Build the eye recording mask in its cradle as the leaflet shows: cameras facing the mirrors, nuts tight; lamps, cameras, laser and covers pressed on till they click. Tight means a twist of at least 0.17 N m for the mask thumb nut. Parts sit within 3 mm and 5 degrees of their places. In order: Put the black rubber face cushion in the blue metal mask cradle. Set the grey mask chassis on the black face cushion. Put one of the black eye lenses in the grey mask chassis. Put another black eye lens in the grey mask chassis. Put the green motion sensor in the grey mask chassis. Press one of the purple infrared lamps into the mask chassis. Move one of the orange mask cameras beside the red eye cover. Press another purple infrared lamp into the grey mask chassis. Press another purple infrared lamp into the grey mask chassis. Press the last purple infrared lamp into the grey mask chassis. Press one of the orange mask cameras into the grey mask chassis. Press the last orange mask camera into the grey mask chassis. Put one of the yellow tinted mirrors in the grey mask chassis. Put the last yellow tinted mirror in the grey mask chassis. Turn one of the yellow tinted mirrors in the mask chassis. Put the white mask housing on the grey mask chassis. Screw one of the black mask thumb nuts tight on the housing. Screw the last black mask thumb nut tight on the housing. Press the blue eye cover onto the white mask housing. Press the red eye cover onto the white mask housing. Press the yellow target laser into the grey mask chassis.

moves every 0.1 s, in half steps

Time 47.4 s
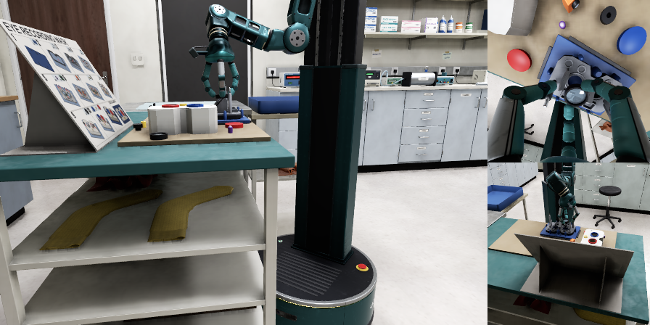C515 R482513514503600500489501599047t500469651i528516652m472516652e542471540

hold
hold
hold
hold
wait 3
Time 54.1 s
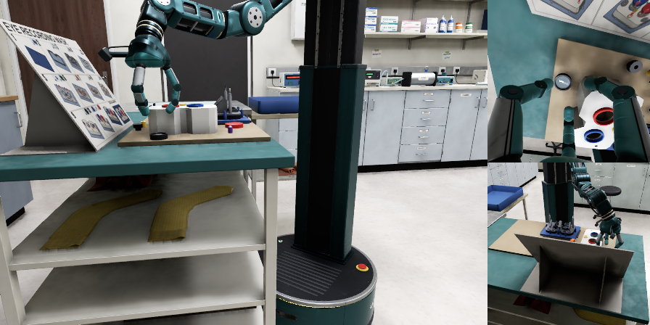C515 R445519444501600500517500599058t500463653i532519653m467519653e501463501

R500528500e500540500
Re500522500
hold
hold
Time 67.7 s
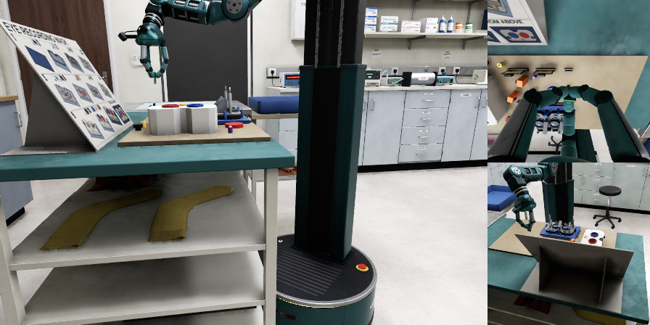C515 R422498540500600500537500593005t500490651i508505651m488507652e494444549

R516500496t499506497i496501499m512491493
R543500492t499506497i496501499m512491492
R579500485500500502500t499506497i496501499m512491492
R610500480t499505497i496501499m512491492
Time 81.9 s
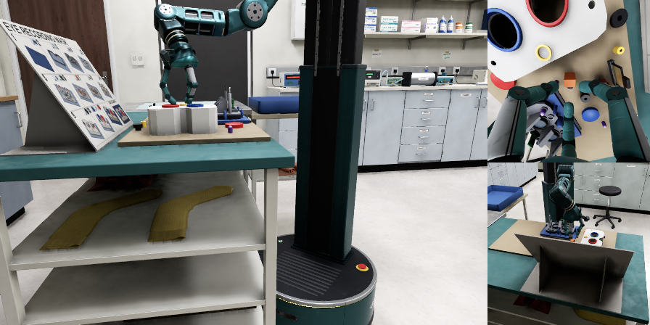C515 R454517495500600500429500570038t500473652i524514652m477513652e505454527

R493500495500478500500
R496498499
hold
R500500500500500500500
hold
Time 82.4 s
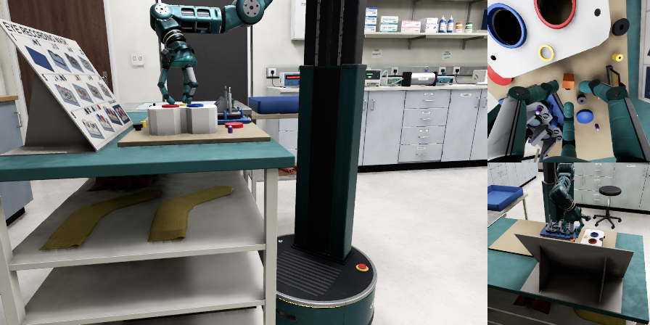C515 R453517494500600500424500565038t500473652i524514652m477513652e502451525

hold
R500524500500498500500
R500546500
R500548500
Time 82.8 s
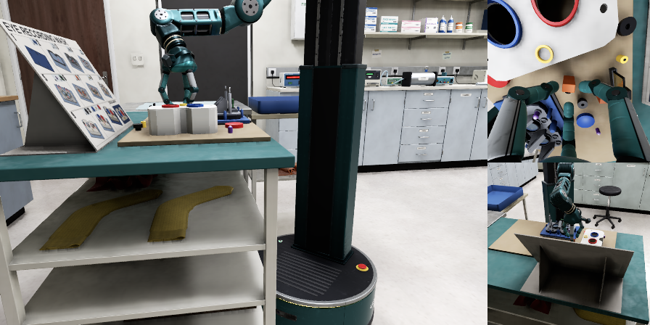C515 R454522494501600500424500565038t500473652i524514652m477513652e501450525

R500536500
R500520500
hold
hold
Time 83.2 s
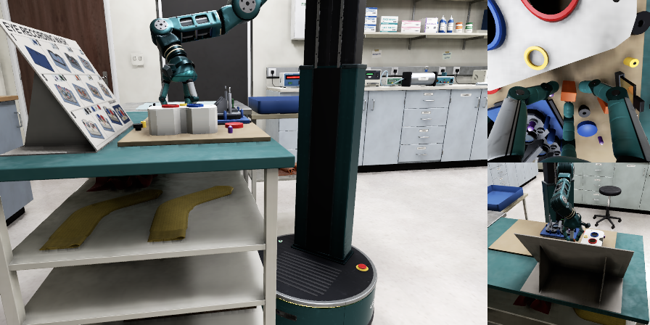C515 R453527494500600500424500565038t500473652i524514652m477513652e500448524

Rt500503500i498499500m502499500
Rt500508500i493496500m507496500
Rt500512500i490494500m510494500
Rt500503500i498499500m502499500
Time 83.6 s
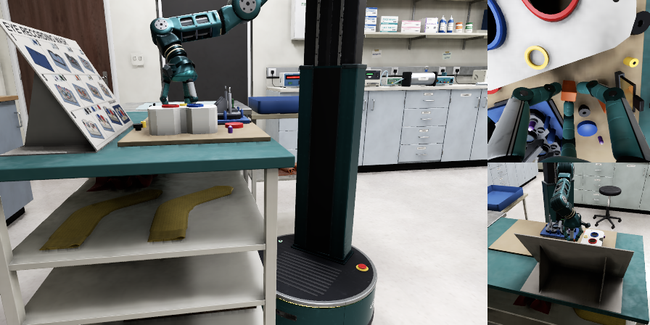C515 R453527494500600500424500565027t500479653i520511653m481511653e500448524

Rt500504498i494497497m506497497
Rt500509494i487492492m513493492
Rt500515492i481489489m518489489
Rt500514493
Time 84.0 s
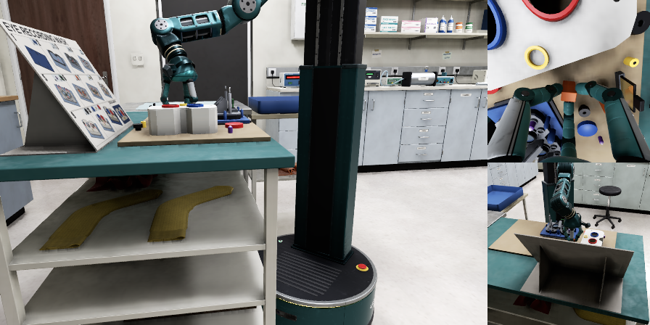C515 R454527494500600500424500565024t500480651i518511652m483510651e500448524

Rt500513494m516491491
Rm515491492
hold
R500496500
R500480500500500502500
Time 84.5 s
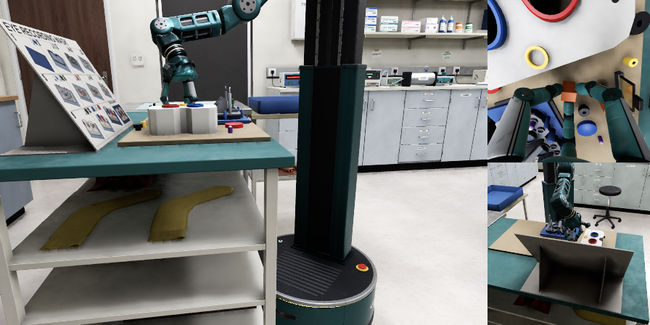C515 R453526494500600500424500565023t500481651i518511651m484509651e500448524

R500464500
R502450500499500506500
R502444500496500513500
R510442499493500523500
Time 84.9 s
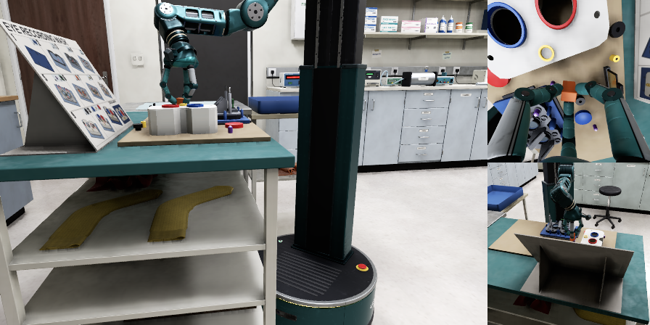C515 R453516494493600498424496565023t500481651i518511651m484509651e506454526

R516444496490500532500
R525454490488498530500
R534466485489498522500
R545478479492500511500
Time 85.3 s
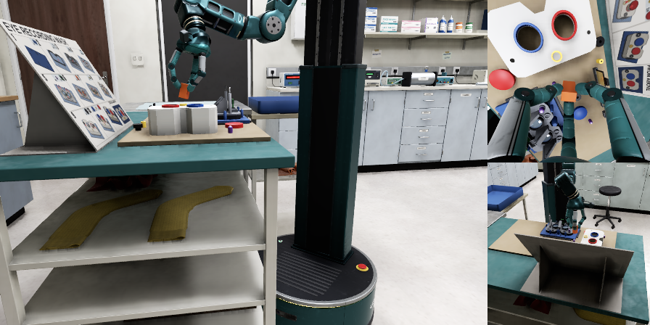C515 R459506492474596491425486565023t500481651i518511651m484509651e519463529

R555488474493500505500
R568496466496500499500
R579500462497500492500
R583502460498500486500
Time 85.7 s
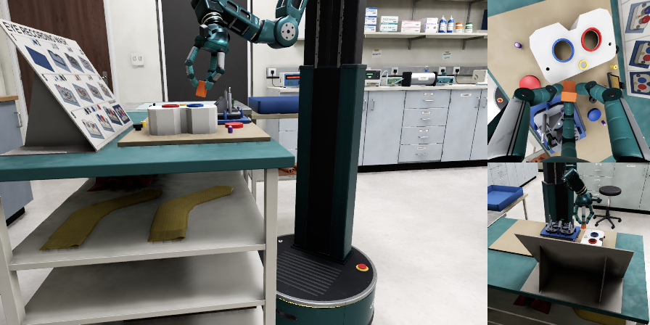C515 R473506485476596488425490565023t500481651i518511651m484509651e530467530

R579506462501498482500
R570516464507498479500
R564526467511500476500
R554534470511500478500
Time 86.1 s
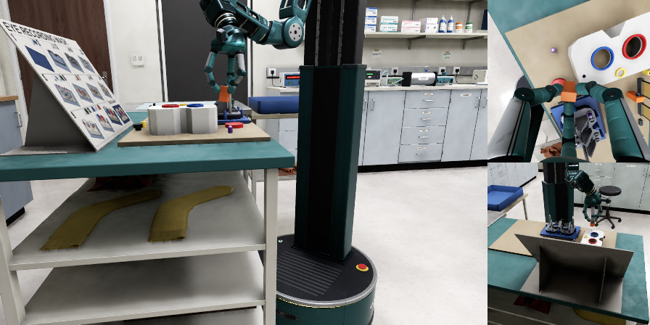C515 R488509477491599493424498565023t500481651i518511651m484509651e534468528

R549540475510500482500
R549550477505500489500i483489490
R553556476501500494500i483488490
R549552479i483488490
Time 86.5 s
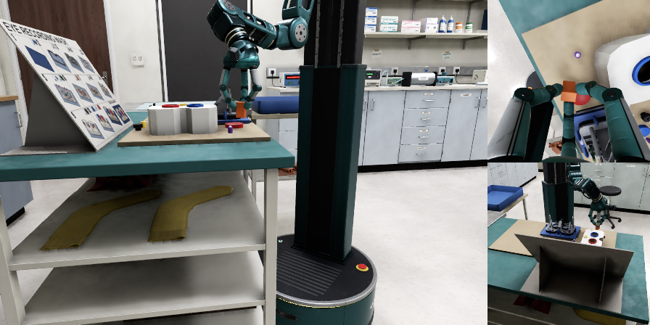C515 R499520472499600497424501565023t500481651i518511651m484509651e537469526

R538540482i483488490
R521524491i483488490
R507508495i483488490m515492493
Ri483488490m515492493
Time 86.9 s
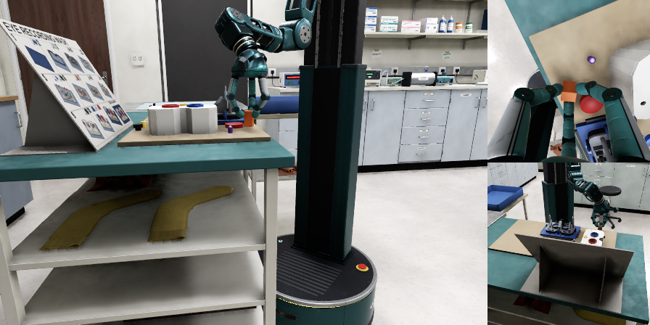C515 R503524470498600497424501565023t500481651i518511651m484510651e540470527

R500500500i483488490
R500502502i483488490m515492492
R500512500i483488490m515492492
R500520500i483488490m515492492
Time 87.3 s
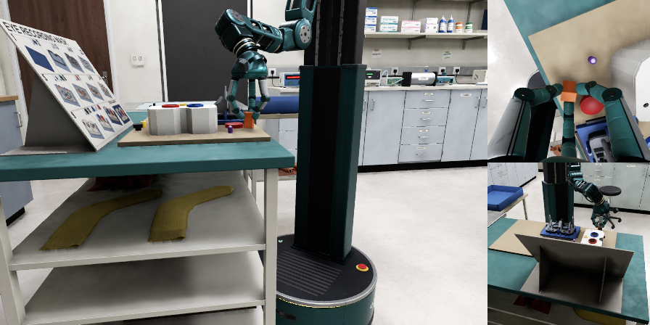C515 R503526470498600496424501565023t500481651i518511651m484510651e540470527

R500516500i483488490m515492492
Ri483488490m515492492
Ri483488490m515492492
R500502500i483488490m515492492
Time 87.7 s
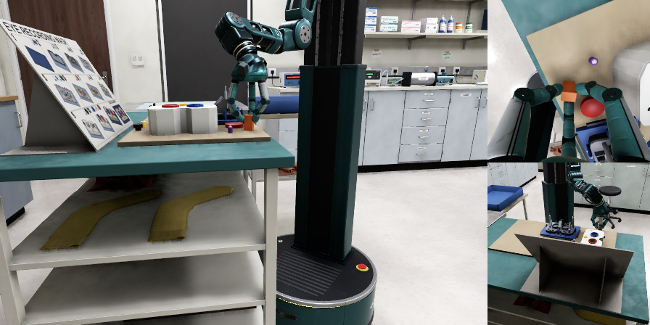C515 R503527470498600496424501565023t500481651i518511651m484509651e540470527

Rt500510496i487491493m511494495
Rt500503499i495497498m504498499
Rt500499500i501500500m499500500
Rt500499500m499501500
Rt500498500i501501500m498501500
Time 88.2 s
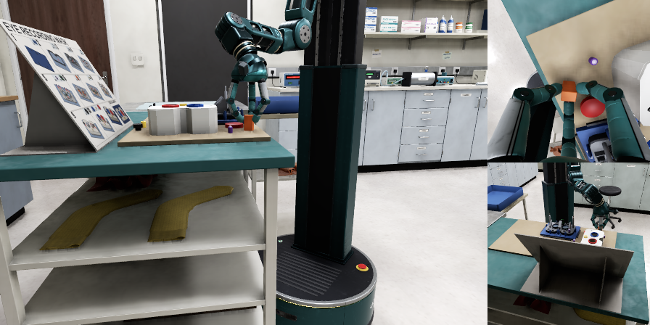C515 R503527470498600496424501564026t500479652i520512652m482510651e540470527

Rt500498500i502501500m498501500
Rt500497500i503501500m497502500
Rm498501500
R498496500500502500500t500498500m497502500
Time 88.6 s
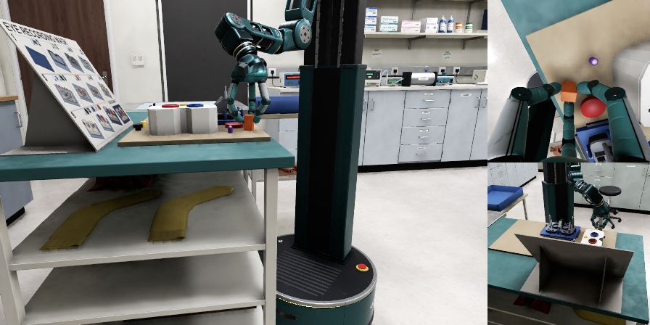C515 R503528470499600496424501565032t500476652i522513652m480512651e540470527

R498478502500504500500t500498500
R493456505500510500500t500501501i499499501m501500501
R482444517500528498500t500504501i497498501m502499501
R468442531500548498500
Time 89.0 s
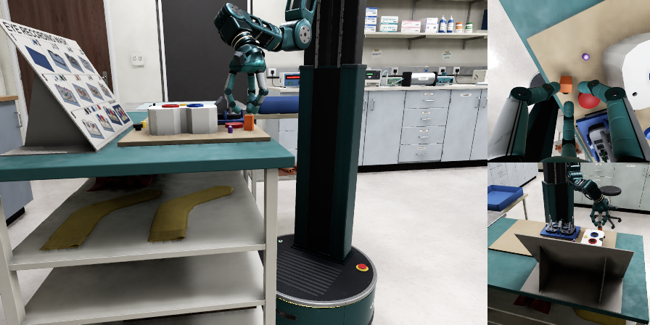C515 R501520472498600496430502572032t500476653i522513653m479512652e540470528

R452434545501568496500t500505500i495497500m504498500
R439424553501584496500t500502499i497499499m502499499
R432428560502594498500t500507497i492495496m508495496
R427440567502596498500t500501499i498499499m501499499
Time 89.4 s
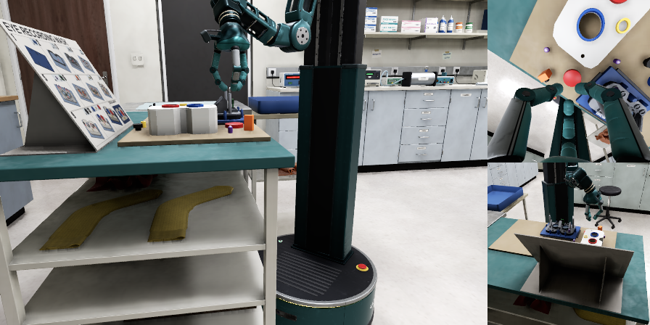C515 R490505482499600497480503598022t500481652i517510652m483510651e540470532

R420462574502598498500t500506498i493496497m507496497
R412480579502598498500t500509496i489493494m511494495
R409494582504596497500t500513494i484491491m515491492
R409500582504594499500t500495503i505503504m495503504
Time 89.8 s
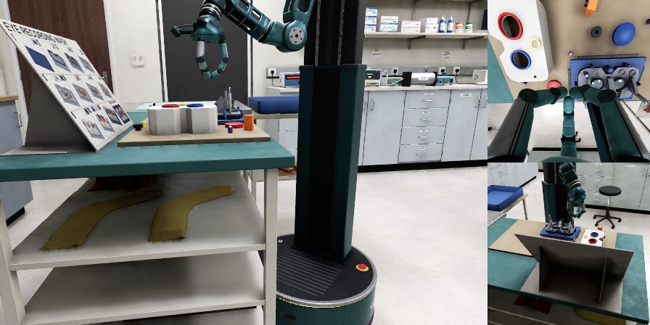C515 R472500499501600498548501588000t500491648i507504646m493504647e537470535

R418502575504586501500i510506506
R430502563504572501500m491505505
R450500546502552502500
R468502531502534502500
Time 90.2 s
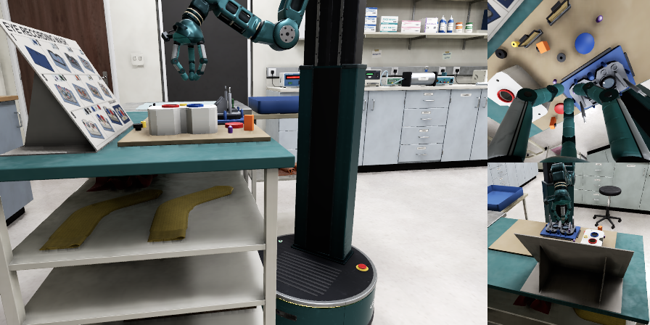C515 R458500512500600499586500551020t500482653i516509652m484509652e531468536

R484502514502518502500
hold
hold
R500500500
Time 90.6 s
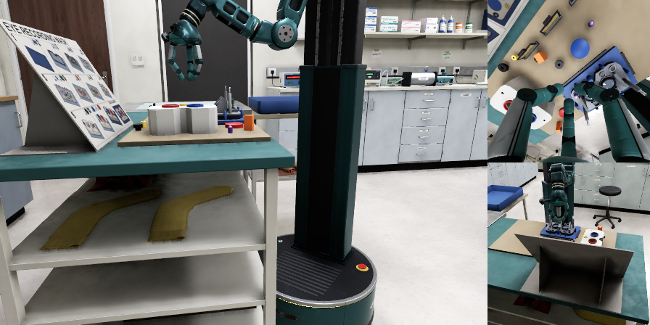C515 R456500514500600500590500544021t500482653i516509652m484509652e531468536

B499500501
B491500509
B477500521
R504498501 B467499530
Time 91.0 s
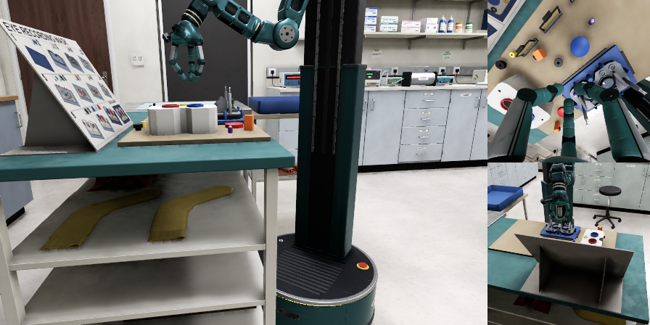C515 R458501514500600500588500547021t500482653i516509652m484509652e534468538

B468499529
B481500517
R498500500 B488500508
B481500513
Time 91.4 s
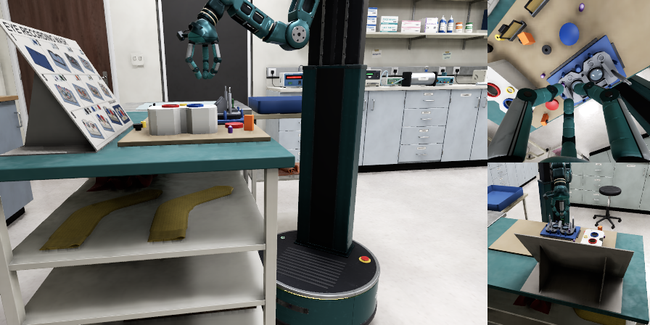C515 R469499518499600499586501552021t500482653i516509652m484509652e540468544

B469499523
B464499526
B470499521
B484500510
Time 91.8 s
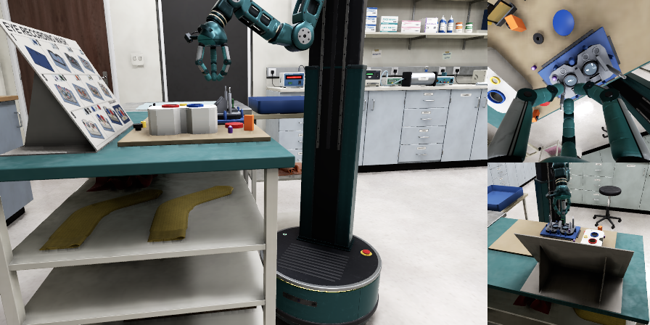C515 R478500521500600500582500557021t500482653i516509652m484509652e548468553

hold
hold
hold
hold
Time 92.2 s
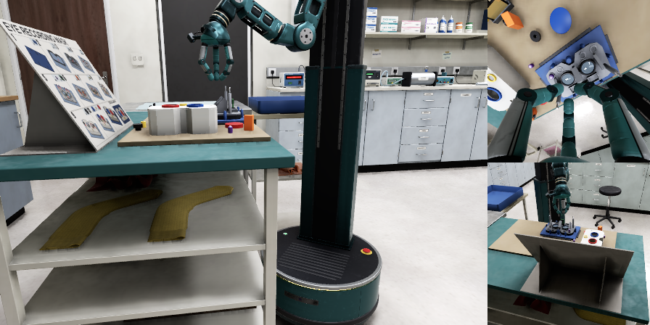C515 R477501520500600500582500558021t500482653i516509652m484509652e549468554

hold
hold
hold
hold
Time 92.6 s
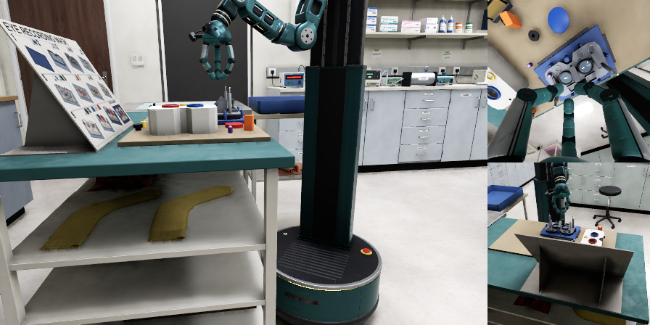C515 R479499522499600499582501558021t500482653i516509652m484509652e549468554

hold
hold
R482510513500504500500
R460522528500508500500
